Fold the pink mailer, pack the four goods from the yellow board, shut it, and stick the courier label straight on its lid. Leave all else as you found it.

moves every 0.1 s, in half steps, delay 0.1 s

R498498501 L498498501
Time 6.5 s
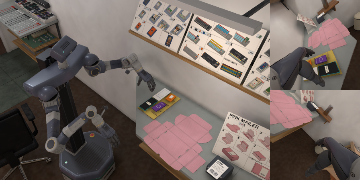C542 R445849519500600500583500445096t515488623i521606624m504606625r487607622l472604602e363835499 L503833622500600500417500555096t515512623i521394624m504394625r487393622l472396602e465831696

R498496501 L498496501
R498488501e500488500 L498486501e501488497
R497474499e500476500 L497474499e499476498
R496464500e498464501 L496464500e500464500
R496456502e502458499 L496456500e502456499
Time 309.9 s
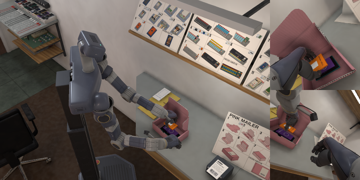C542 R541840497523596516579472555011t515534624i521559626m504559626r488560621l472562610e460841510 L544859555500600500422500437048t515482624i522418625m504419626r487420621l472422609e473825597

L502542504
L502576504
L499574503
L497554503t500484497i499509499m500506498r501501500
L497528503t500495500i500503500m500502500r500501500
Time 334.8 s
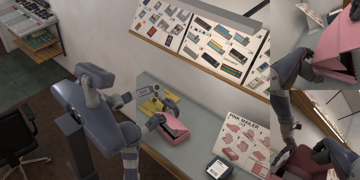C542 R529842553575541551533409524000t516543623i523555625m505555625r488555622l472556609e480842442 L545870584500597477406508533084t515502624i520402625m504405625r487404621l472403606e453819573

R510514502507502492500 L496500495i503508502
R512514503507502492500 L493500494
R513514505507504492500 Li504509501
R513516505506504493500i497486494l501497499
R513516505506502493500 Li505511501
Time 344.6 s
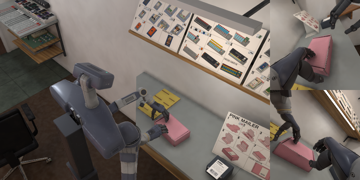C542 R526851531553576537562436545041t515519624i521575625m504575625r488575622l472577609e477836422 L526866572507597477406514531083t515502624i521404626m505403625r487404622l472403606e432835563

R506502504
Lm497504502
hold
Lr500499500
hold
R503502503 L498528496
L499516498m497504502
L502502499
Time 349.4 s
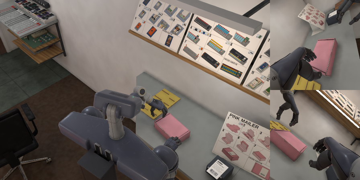C542 R543851506541577550548436560041t515519624i521575625m504575625r488575622l472577609e524836387 L524848566505600499401505515052t515487625i521420625m504420625r488419622l472417609e445826524

hold
R529502458505504496500
R561504417509506491500t500502500i500497500m500497500r500498500l500498500
R573504400511506490500t500507499i500496499m500499500
R574504402511508490500t500502500i500498500m500498500e512438417
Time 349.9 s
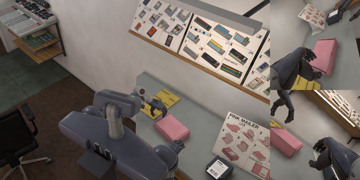C542 R552852496545573552547431556039t515520624i521574625m504574625r488575622l472577609e524828373 L524848566505600499401505515052t515487625i521420625m504420625r488419622l472417609e445826524

R571504405510508489500t500507499i500496500m500499500e522436428
R570504408512506488500t500500501i500498500m500497500r500497500l500497500
R570506408513508490500t500506499i500497499m500498500
R570506408511508490500t500500501i500498500m500498500r500497500l500496500
R572508407511508490500t500505499i500498500r500497500l500497500
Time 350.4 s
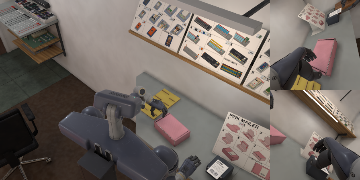C542 R573853470555562555543422545029t515526624i521569625m504571625r488571622l472573609e532809356 L524848566505600499401505515052t515487625i521420625m504420625r488419622l472417609e445826525

R571516416513508490500t501516496i499492499m500496499
R568544455512510488500t500502499i500499500m500499500
R558568493510510489500t501510497i500495499m500497499
R534550506508506494500t499490503i500504501m500499501
Ri500503501
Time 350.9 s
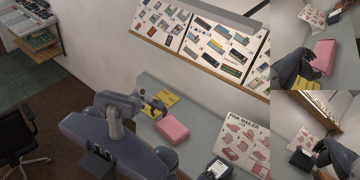C542 R591863457565550557538414534015t516536622i521564624m504568624r488569622l472571609e538812360 L524848566505600499401505515052t515487625i521420625m504420625r488419622l472417609e445826525

hold
R495498498
R497500499
hold
R505500506
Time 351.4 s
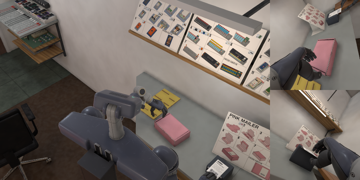C542 R591864457565550557538413533026t515526625i521568625m504568625r488569622l472571609e538813360 L524848566505600499401505515052t515487625i521420625m504420625r488419622l472417609e445826525

R516502515
R523502520t501504499i500499500m500499500r500497500l500497500
R524502524t501510498i500496499m500498499
R519502518t500505500i500495500m500495500r500495500l500495500
Rt500502500i500499500m500499500
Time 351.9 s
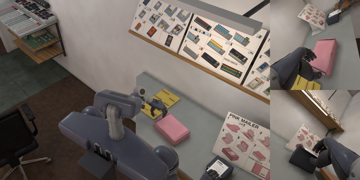C542 R597865462565550557538413533019t515532624i521565625m504566625r488566622l472568609e541816364 L524848566505600499401505515052t515487625i521420625m504420625r488419622l472417609e445826525

R500498500t500506498i500496499m500498499
Rt500501500i500499500m500499500
Rt500505499i500496500m500498500r500497500l500497500
Rt500498502m500497501
Rt500499500i500499500m500499500
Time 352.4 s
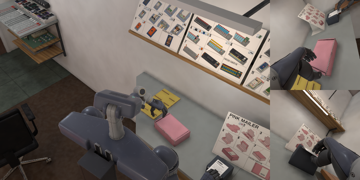C542 R598865463565550557538413533011t515536623i521561625m504563625r488562622l472564609e541816364 L524848566505600499401505515052t515487625i521420625m504420625r488419622l472417609e445826525

Rt501506498i500497499m500498499
Rt500500501i500498500m500498500r500497500l500497500
Rt500503500i500498500m500499500
Rt500507498i500497499m500498500
Rt499500500i500501500m500500501
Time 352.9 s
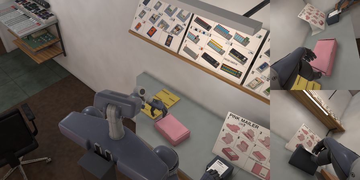C542 R598865463565550557538413533007t515538624i521558625m504560625r488558622l472560609e541816364 L524848566505600499401505515052t515487625i521420625m504420625r488419622l472417609e445826525

Rt500504499i500498500m500499500
Rt501508497i500495499m500497499r500497500l500497500
Rt502513495i500493498m500496498
hold
Rt501511496i499492497m500497499r500497499
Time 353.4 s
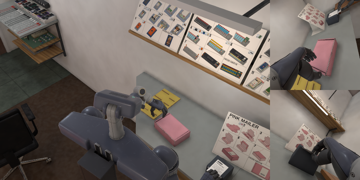C542 R598865463565550557538413533000t516543622i521557625m504558625r488556622l472558609e541816364 L524848566505600499401505515052t515487625i521420625m504420625r488419622l472417609e445826525

Rl500499500
R497492497r500496498
R493478494m500497499
R490462492
R489450490m500497499r500499500l500499500
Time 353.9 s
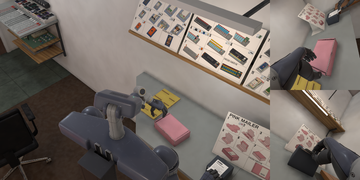C542 R597862462565550557538413533000t515545622i521556624m504557625r487554621l473556609e540814362 L524848566505600499401505515052t515487625i521420625m504420625r488419622l472417609e445826525

R489438490498500501500
R489426490494500505500i500493498e472460464
R488418488489502514500e456454458
R484412485481502522500m501497499e421462462
R481420487481500522500e395486478
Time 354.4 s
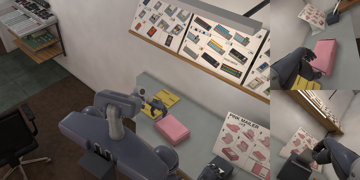C542 R595845459563556554543417537000t515545622i521556625m504557625r487553621l473555609e534805354 L524848566505600499401505515052t515487625i521420625m504420625r488419622l472417609e445826524

R483450492492498510500e431500494
Re480502500
R500498500500498500500
hold
hold
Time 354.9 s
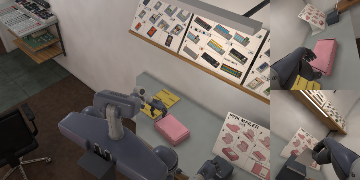C542 R592835458556567549550426544000t516545622i521556625m505557625r487553621l473555609e520803351 L524848566505600499401505515052t515487625i521420625m504420625r488419622l472417609e445826525

hold
hold
R497500497
R494498496
R494498496
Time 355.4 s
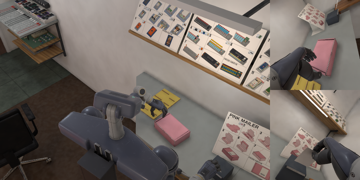C542 R592835457556567549550425544000t516545622i521556625m505557625r487553621l473555609e520802351 L524848566505600499401505515052t515487625i521420625m504420625r488419622l472417609e445826525

hold
hold
B501501500
B506508500
B514521500
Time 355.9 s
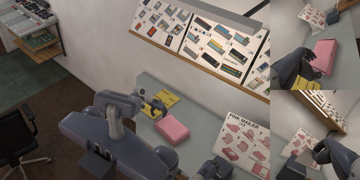C542 R591835458556567549550425544000t516545622i521556625m505557625r487553621l473555609e519802352 L524848567505600499401505515052t515487625i521420625m504420625r488419622l472417609e444826526

B522533500
R491496513 B528540500
B530542500
B527539500
Ri499492497m500496498r500499500 B521531500
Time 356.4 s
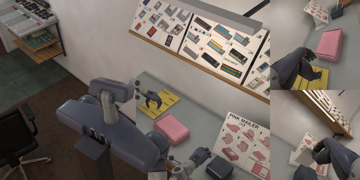C542 R582834484556567549550426544000t516545622i521556625m505557625r487553621l473555609e511802376 L514849593505600498401506515052t515487625i521420625m504420625r488419622l472417609e436826550

B513518500
hold
hold
hold
hold
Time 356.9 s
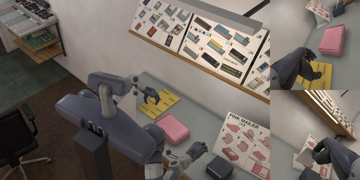C542 R581834486556567549550425544000t516545622i520556625m504557624r487552621l473555609e509801381 L514848595505600499401505515052t515487625i521420625m504420625r488419622l472417609e434827555

hold
hold
hold
hold
hold
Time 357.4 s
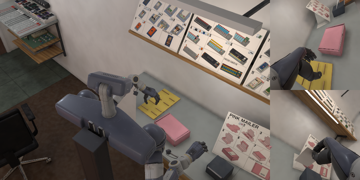C542 R580834488556567549550425544000t516545622i520556625m504557624r487552621l473555609e509802381 L513848597505600499401505515052t515487625i521420625m504420625r488419622l472417609e434826555

hold
R482500546498502501500e508548527 L512502492501508502500t500498499i500501500r500503500l500503500
R466502593499504503500e532586554 L524504485501514502500t500491499i500505500m500502500r500506500l500505500
R457502611497504503500t500508497i500492497e549596572 L527506483502516504500t500495500m500504500
R457504611495504504500e544594590 L529504482502518504500t500496500i500505500r500505500l500504500
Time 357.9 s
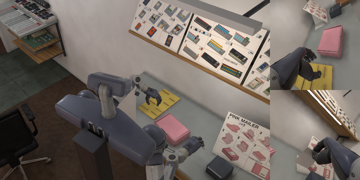C542 R575835504556568547553427543000t515545622i520556625m504557624r487552621l473555609e515817391 L518849594503600500403503524043t515481624i521423625m504422625r488424622l472421609e437824557

R456502609495504504500e527594606 L528502480502518504500t500498500i500504500m500504500r500503500l500504500
R453502608 L527504478501518502500t500497500i500504500m500504500r500505500l500504500
R451504609496502502500 L527504478501518502500i500504500m500504500l500504500
R453504608497504503500 L528504480502516504500t500497500i500504500m500504500r500505500l500504500
R448506606497504503500 L528504480502516504500t500497500i500504500m500504500l500504500
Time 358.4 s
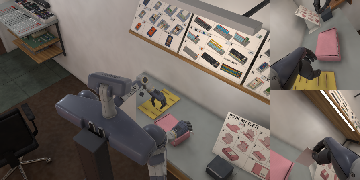C542 R562837534555572543557430544000t515545622i521555625m504557624r487552621l473555609e515838424 L526851589500600500408500540034t515478624i521429625m504428625r488430622l472427609e444820559

R447510604497504503500 L528504480501518502500t500497500i500504500m500504500r500505500l500505500
R444512603497504503500 L528504480503518501500t500497500i500504500m500504500l500504500
R445510596 L528504480503516503500t500497500i500503500m500504500
R463504559499502503500 L517500485501510502500t500496500m500504500
R486500517 Lt500494499i500503499m500501500
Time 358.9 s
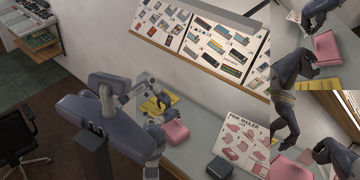C542 R549840560555574539560433544000t515545622i521555625m504557624r487552621l473555609e505842452 L533852585497600502415497553024t515473624i521435625m504434625r488435622l472432609e451815560

L498498496t501483495i500509498m500503499
R500500496502498499500 Lt500498500i500501500m500500501
Lt500492498i500503499m500503499
Lt499509503i500495502m500499501
hold
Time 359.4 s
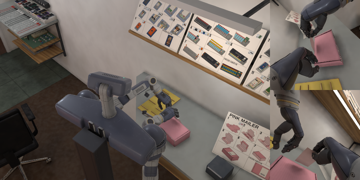C542 R549840560554574539560433543000t515545622i521555625m504557624r487552621l473555609e505842452 L533852585498600502415497553011t516464622i521439624m504436624r488435622l472432609e451815560

Lm500499501
R501498497 Li500499500
R503498497 L497498499
hold
hold
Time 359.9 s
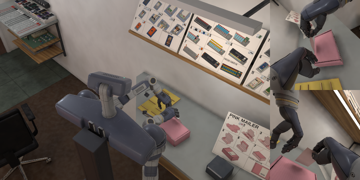C542 R549840560554574539560433543000t515545622i521555625m504557624r487552621l473555609e505842452 L533852585498600502415497553021t515471625i521435626m504435625r488435622l472432609e451815560

R499500498 L499498498
hold
R497508497501502497500
R492528493506504493500
R485542487509504487500
R482544484509502487500
R476542482508502488500
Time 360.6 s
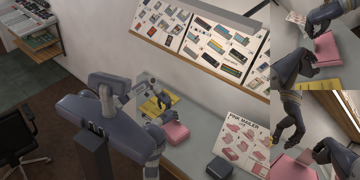C542 R547846558560568541556427539000t515544622i521556625m504557624r487552621l473555609e507843447 L533852585498600502415497553021t515471625i521435626m504435625r488435622l472432609e451815561

R473538480508500490500t501509497m500497499r500499500
R473536480507500492500
R473536480506500493500l500499500
R474538481503500492500t502510496
R476540482504500494500m500496498r501499500
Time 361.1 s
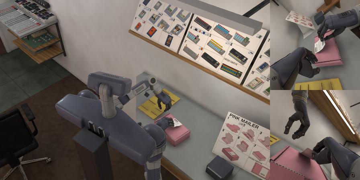C542 R541857553566560545550420534000t515545623i521555625m504557625r487551621l473555609e509842443 L533852585498600502415497553021t515471625i521435626m504435625r488435622l472432609e451815561

R483532486505500496500
R490516493501500497500
hold
hold
R499498498
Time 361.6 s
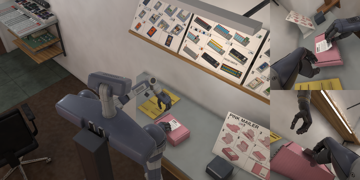C542 R538863551568557546547418532000t515545622i521555625m504557624r488551621l473554609e510842443 L533852585498600502415497553021t515471625i521435626m504435625r488435622l472432609e451815561

hold
L502500495
L530510464
L565522430
L574536413501502502500
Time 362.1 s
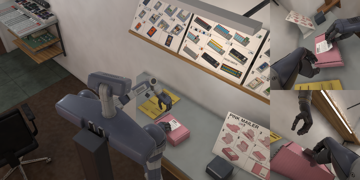C542 R538862551568557546547418532000t515545622i521555625m504557624r488551621l473554609e510842443 L538854580498600501415497553021t515471625i521435626m504435625r488435622l472432609e455816558

L564544415
L539546442
L513540476
L499524494
Rt501508497i500493498m500497499
